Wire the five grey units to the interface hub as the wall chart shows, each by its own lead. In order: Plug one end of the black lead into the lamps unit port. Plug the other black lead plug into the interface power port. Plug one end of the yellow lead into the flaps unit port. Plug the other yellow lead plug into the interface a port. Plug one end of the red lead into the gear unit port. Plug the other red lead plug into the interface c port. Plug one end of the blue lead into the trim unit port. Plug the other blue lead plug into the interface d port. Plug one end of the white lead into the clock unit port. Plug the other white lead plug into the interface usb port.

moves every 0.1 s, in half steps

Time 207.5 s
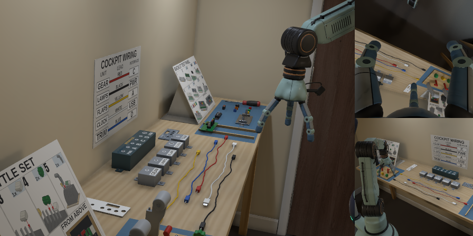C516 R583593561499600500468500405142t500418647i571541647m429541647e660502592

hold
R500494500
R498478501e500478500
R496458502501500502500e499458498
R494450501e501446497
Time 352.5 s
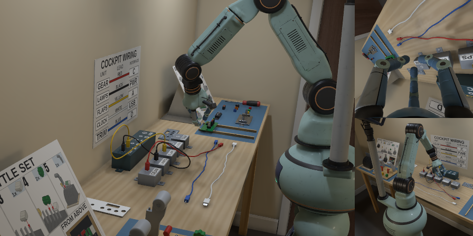C516 R529620661525585546408535485022t500481646i517509647m483510646e573504628

R528512543500470478500
R527516541500470478500
R526518539499470477500
R523520536499472477500
R524524533499472477500
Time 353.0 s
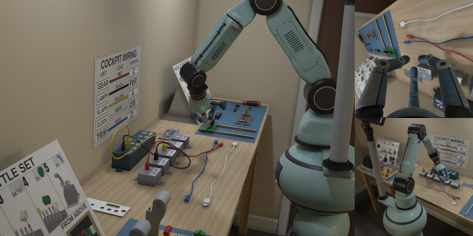C516 R536624673529580553425553461022t500481646i517509647m483510646e571505632

R523528530499472477500
R520532529499472475500
R517538526499472475500
R513540523497474477500
R512538519498478479500
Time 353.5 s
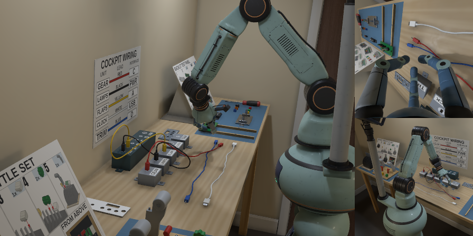C516 R541633680532574559451566443022t500481646i517509647m483510646e565512635

R510532513499480481500
R507524508499486486500
R504514505499492492500
R501508504
R501504502499498498500
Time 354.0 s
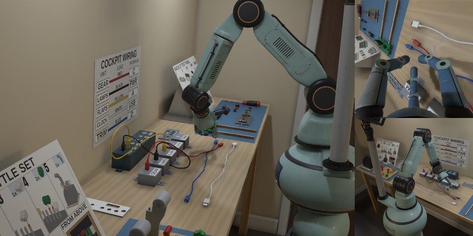C516 R543639683534571562466570438022t500481646i517509647m483510646e560516637

hold
hold
hold
R517514515
R531530529500502500500
R536536535500504500500
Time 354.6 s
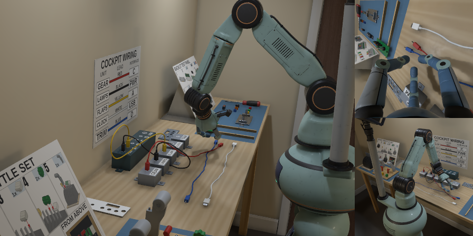C516 R546641685534571562466571438022t500481646i517509647m483510646e559518639

R535534533
R533534530501502502500
R531534529
R520530522500502500500
R510526515
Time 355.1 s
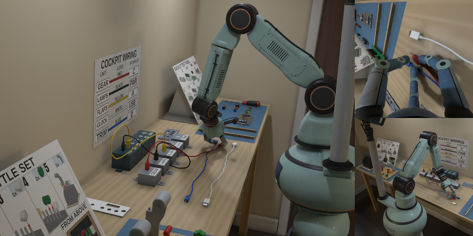C516 R555651694535571561464570439022t500481646i517509647m483510646e557524647

R503520507
R503516501
R502512499
R501510502m499503502
Rm499505502
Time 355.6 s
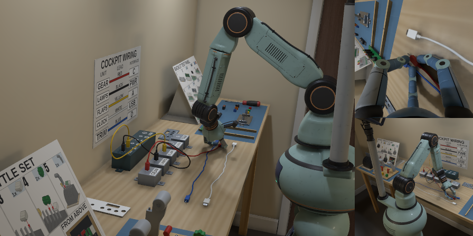C516 R555654694535571561464571439019t500481646i516506646m484505644e555526648

Ri500504501m499507503
R503506503i500505501m499508504
Ri500506501m498509504
Rm498510504
Ri500506501m498511503
Rt500494500i499502500m510498499
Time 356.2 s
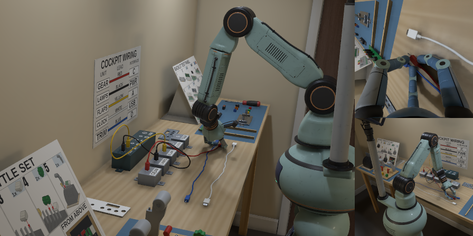C516 R555654694535571561464571439019t500481646i516507646m485505646e555526648

Ri491497500m515495493
Ri485494493m515495493
Rm517495490
Rm518499490
Ri488498494m519501490
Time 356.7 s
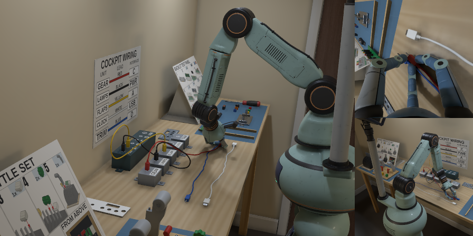C516 R555655695535571561464570439016t500475646i514503645m491500643e555527648

hold
hold
Ri486498494m517501491
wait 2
R500498500t500502500i506508501m486512504
R500496500i507509501m484515504
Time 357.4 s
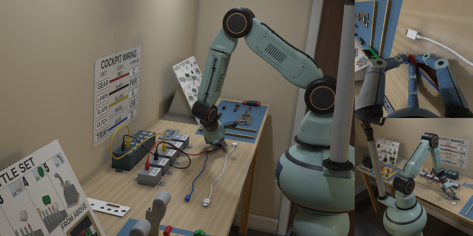C516 R555655695535571561464571439017t500475646i516504645m491502643e555527648

R500494500i507510501m482516504
R500496500i506510502m485514504
R498496501m487513504
R498498501m490512504
R498500501
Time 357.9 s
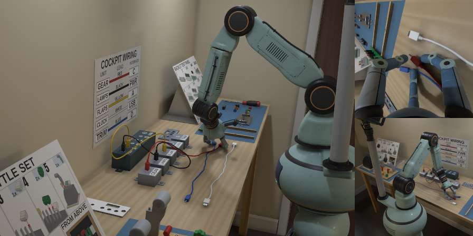C516 R555653695535571561464571439033t500477646i521514646m478512645e556525648

Rm493510504
Ri501502501
Rm494509503
Ri500500501m495509503
Rm495508503
R498500501t500504500i497497500m501503502
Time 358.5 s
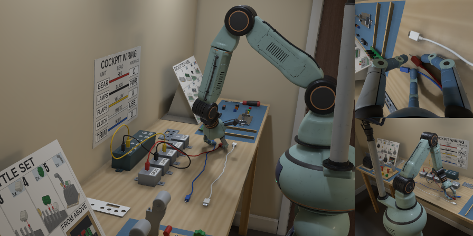C516 R555653695535571561464571439033t500477646i522514647m478512647e556525648

R497476497i495496499m504499500
R494450491501500497500t500501500i498497499m502499499
R487446477505500496500t500505498i492494497m510493496
R479458463507500495500t500501500i498498500m503497499
R474476457507500495500t500505499i494497498m506496498
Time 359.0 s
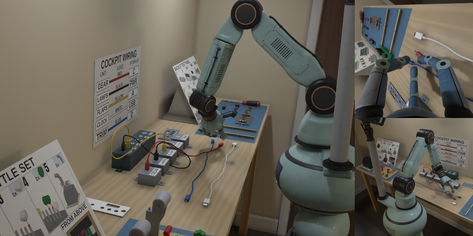C516 R552642689537568563466573441019t500482646i515509646m485509645e560518642

R475486458507500497500t500508497i490494495m510494495
R480492467507500497500t500499501i501501501m499501501
R487496479i504502502
R494498490501500497500
R499498496t500497501
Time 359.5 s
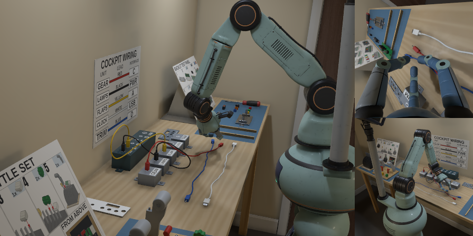C516 R548640682538565566468576444019t500482647i515509646m485509646e557519635

hold
hold
hold
R512518519
R524536540500498500500
R530544548500496500500
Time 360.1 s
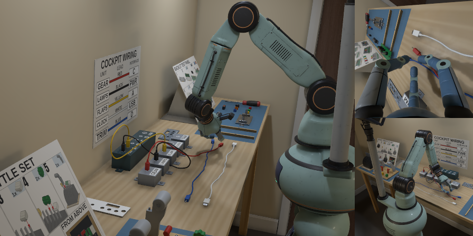C516 R549642685538564566468577444022t500481647i516509646m484510646e556522638

R527542545
R520538535
R513532523
R506526510
R501520504
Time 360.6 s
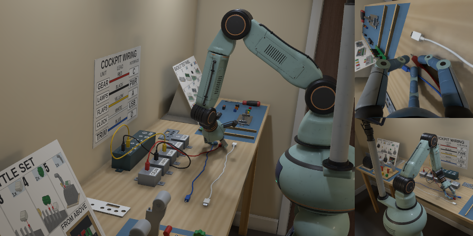C516 R555653694537564567469576443022t500481647i516509646m484510646e553529646

R501512502
hold
R501506502i500502501
Ri500503501m499503501
Rm498504502
Ri501505501m498505502
Ri501506502m498506503
hold
Ri501507502m498507503
hold
R503508501i501508502m497508502
hold
R501508504i501509502m497509502
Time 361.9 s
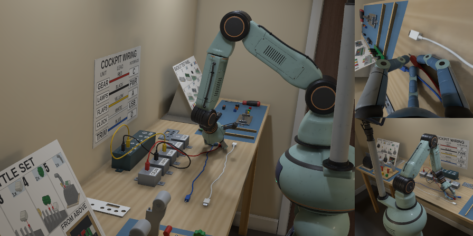C516 R555654694537564567469576444019t500481647i516507646m484507646e552530646

R501508504m497510502
Ri502510502
Rm497511503
Ri502511502
Rt500494500i491497500m508498500
Ri485494493m514494493
hold
Ri490498495m511498495
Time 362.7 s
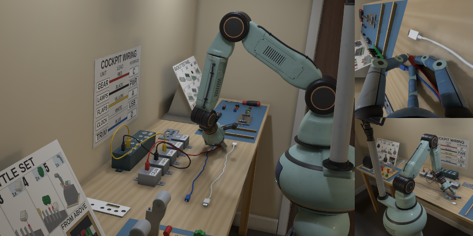C516 R555655695537565567469576443017t500475647i512503645m488502644e552530646

Ri490501496m511501496
Rm511502497
hold
hold
Rm511501496
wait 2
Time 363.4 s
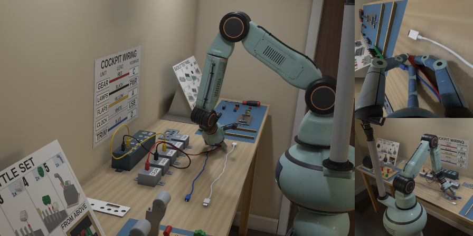C516 R555655695537565567469576443017t500475647i512503645m488502645e552530646

R497472499498500501500
R495440498494500502500
R490418496487500505500
R479410491480500508500
R465408488473498513500
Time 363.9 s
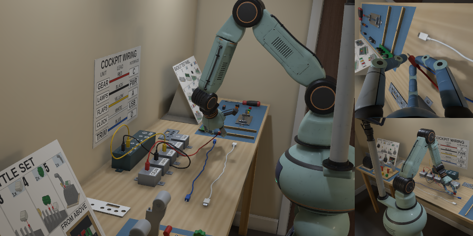C516 R552639693534572561466570437018t500475647i512504645m488504645e564515644

R455410484469498514500
R449426480467500515500
R437440476465500516500
R429456472465498516500
R424470470465498516500
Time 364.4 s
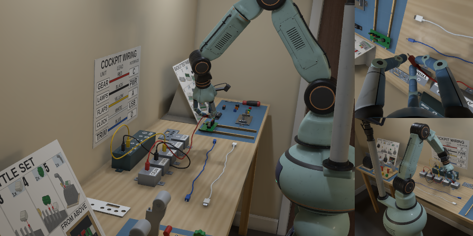C516 R539622688523589540459546421018t500475647i512504645m488504645e580501641

R421482469465498516500
R416490469465498516500
R414496468465498516500
R413500466465500516500
R413502466466500518500
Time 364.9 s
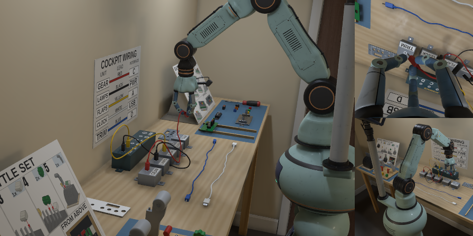C516 R514618677507599508457510410018t500475647i512504645m488504645e575505644

R413504466464498519500
R416504467464498519500
R418506468466498518500
R421508469466498518500
R424510470464500519500
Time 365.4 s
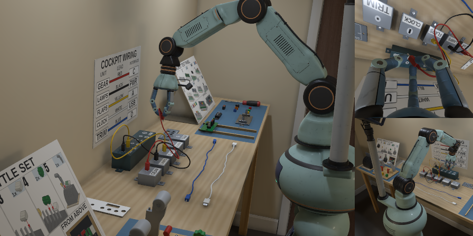C516 R494618669493598480459479411018t500475647i512504645m488504645e566515650

R431512474464500519500
R438512475464500519500
R446512478464500519500
R454512482466498518500
R465518488472500516500
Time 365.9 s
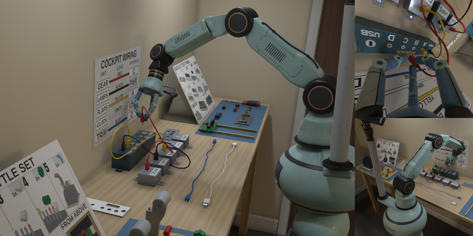C516 R475620661477583449467444424018t500475647i512504645m488504645e558528657

R477528492477500513500
R490534496
R497536497494500502500
R499528498
R500520500
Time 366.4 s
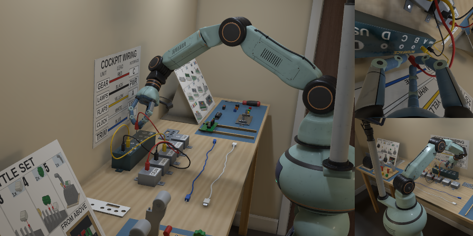C516 R472627659473575440471434430018t500475647i512504645m488504645e554536661

hold
R502504499
hold
R500502500
hold
hold
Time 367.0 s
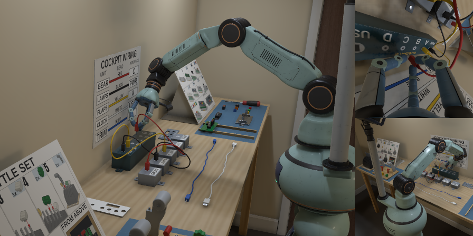C516 R472629659473575440471434430018t500475647i512504645m488504645e554537661

hold
R506514504
R508528510
R505526507
R500512500
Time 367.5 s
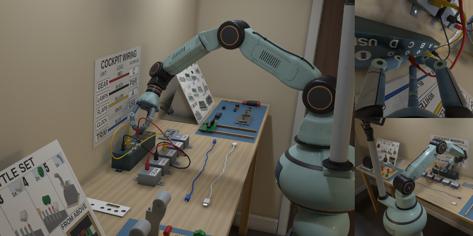C516 R473633661473575440471434431018t500475647i512504645m488504645e554539662

R496506495
R493508494
R495508498
R501506502
hold
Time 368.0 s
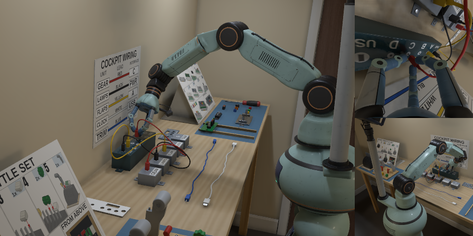C516 R472635660473575440471434430018t500475647i512505645m488504645e553540662

hold
hold
R500502500
hold
hold
R499500498514500492500
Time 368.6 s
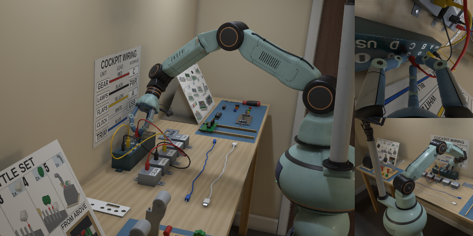C516 R472635660473576441470435430018t500475647i512505645m488505645e553540662

R499500496526500485500
R497498493532500483500
R498498494532500483500
R499500496531500481500
R497500497533500480500
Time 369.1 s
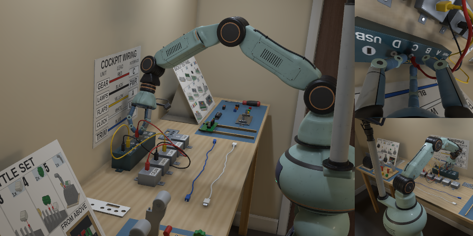C516 R472635660487593465462463415018t500475647i512505646m488505645e552535654

R497500497534498482500
R498500494534498482500
R498500494533500480500
R498500494531500481500
R499502496520500490500
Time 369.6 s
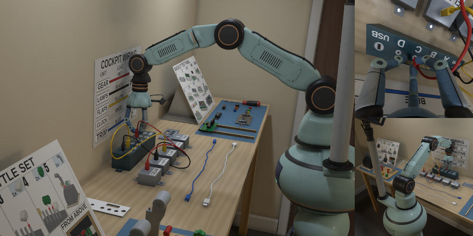C516 R472634659502600493459494409018t500475647i512505646m488505645e548537644

R500506500
R500506500
R499506498
hold
hold
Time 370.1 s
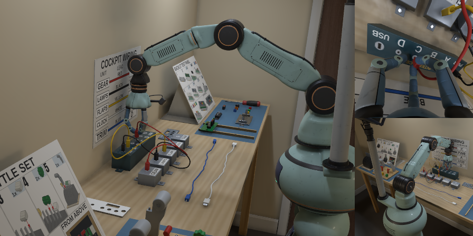C516 R471634659502600495459496409018t500475647i512505645m488505645e547537643

hold
Ri490496497m511495496
Ri484493491m516493491
hold
Ri483496490m515497491
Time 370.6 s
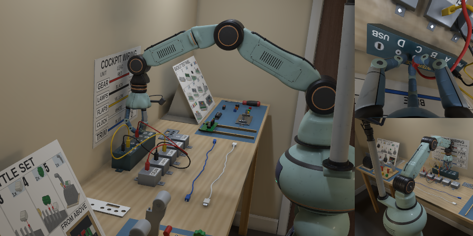C516 R471635659502600495459496409016t500475647i513501645m489501644e547537643

Ri484498492
Ri484499492m514499493
hold
hold
hold
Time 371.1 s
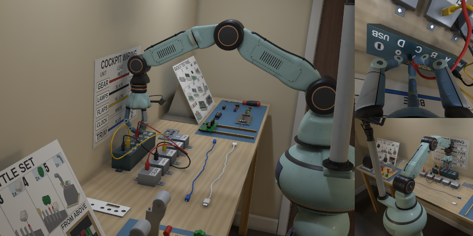C516 R471635659502600495459496409016t500475647i512502645m489501644e547537643

hold
hold
hold
hold
hold
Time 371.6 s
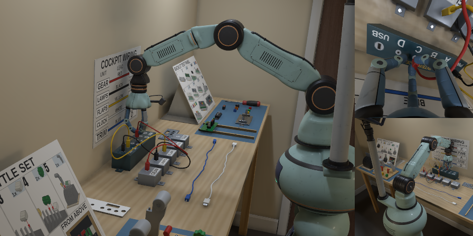C516 R471635659502600495459496409016t500475647i512502645m489501644e547537643

hold
hold
hold
R499506498501500497500
R499508498503500497500
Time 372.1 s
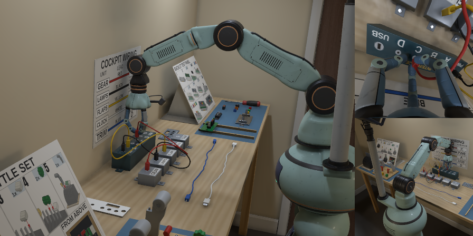C516 R471635659503600495459497409016t500475647i512502645m489501643e547538643

R499510498
R499512498
R500512500499500498500
R502512499
R500514500
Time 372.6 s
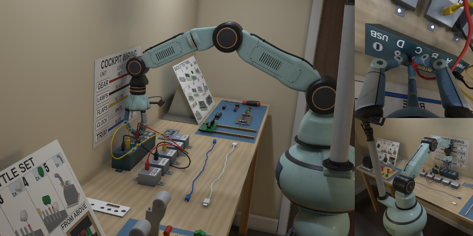C516 R471636659504600496459498409016t500475647i512501644m489500643e546539643

R499514498
R501516497
R502518499
R500518500
R500520500
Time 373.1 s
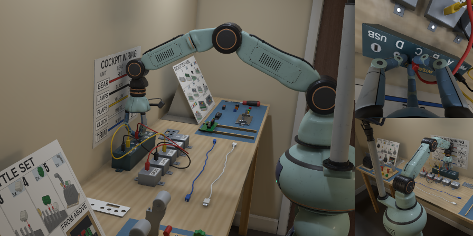C516 R471639659504600496459498409016t500475647i512501644m489499643e546540643

R499514498
R501510497
hold
hold
hold
R499504498t500495500i517514503m482518504
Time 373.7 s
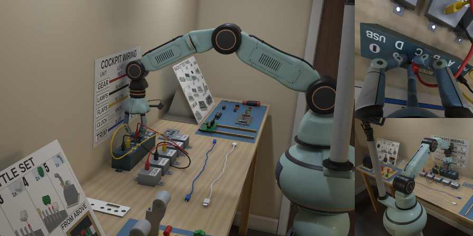C516 R471639659504600496459498409016t500475647i512501644m489499643e545541643

R499500498i521517503m479521504
Ri522519503m477523504
R500498500i510510501m491508501
Ri503505500m501499500
Ri499501500m505495500
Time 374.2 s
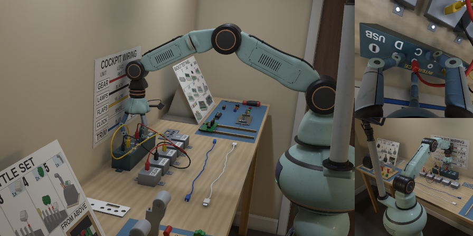C516 R471639659504600496459498409052t500470647i531519647m470519647e545541643

Ri498500500
Ri497498500
Ri496498500
Ri496497500
Ri497497500
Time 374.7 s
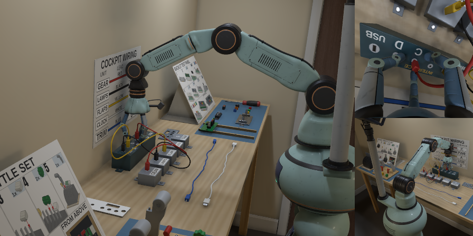C516 R471639659504600496459498409046t500470647i527517647m474516647e545541643

hold
hold
R500486500503500503500t500506500i496497500m505497500
R501472497504500505500i496497500
R500468496504500505500t500506500i495497500m505497500
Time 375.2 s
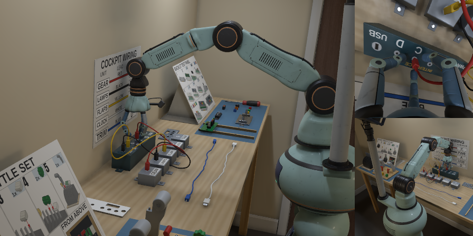C516 R471636658503600497459498409037t500474647i524513647m476514647e547538642

R500474496504500505500t500505500i495497500m505497500
R500484496t500501499i499500499m502499499
R499488496503500501500t500507498i493496497m508495497
Rt500501500i499500500m501499500
R500498500t500506499i493496498m507496498
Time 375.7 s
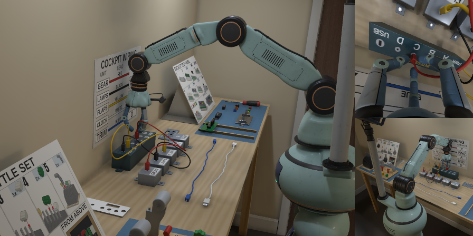C516 R471632658500600500459500409024t500480646i518510645m483510646e548534640

Rt500509496i489493495m511493495
Rt500499501i501500501m499501501
hold
Rt500493503
hold
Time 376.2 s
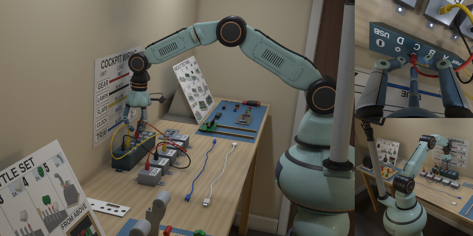C516 R471632658500600500459500409022t500480647i517509646m484510646e548534641

hold
Rt500506500i496498500m504497500
R497502499t500506500
Rt500506500m505497500
Rt500506500i496498500m505497500
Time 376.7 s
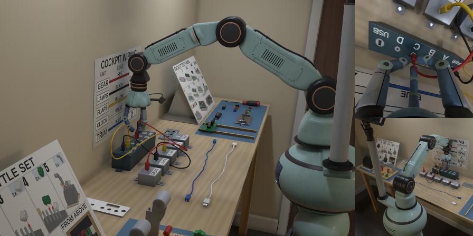C516 R471632658500600500459500409014t500486647i514508646m487508647e548534640

Rt500505500i496498500m505497500
Ri496498500
Ri499500499m502499499
Rt500505498i495497498m506497497
R501502502t500508496i492495495m509495495
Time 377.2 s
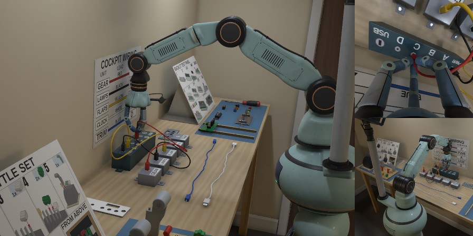C516 R471632658500600500459500409004t500490647i510505646m492505646e548534640

Ri493496497
R503506501t500505498i495497498m506496497
R503510501
R501514502t500505498i494497497
R500518500t500506497i493496496m507495496
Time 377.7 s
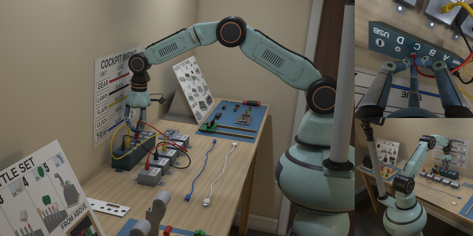C516 R471632658500600500459500409004t500492646i510506646m492505646e548534641

R503522501
R503524501i494496497m506496497
R503526501m507495497
R502522499i492496496m508495496
Rt500506497
hold
Rt500507497i491495496m509495496
Rt500508496m509494495
hold
R503512501t500503497i494497497m505497497
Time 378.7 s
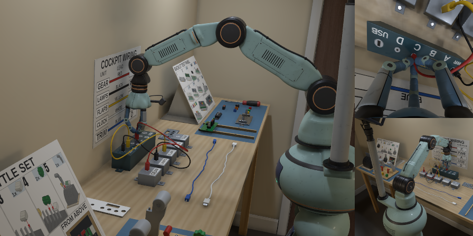C516 R471634658499600500459499409004t500491646i510505646m492505646e548535641

R503502501t500495500i501501500m498501500
R501494502t500490501i506504501m493504501
R501486504t500490501i507504501m492505501
R502480506i507504501m493504501
R502482506i503502501
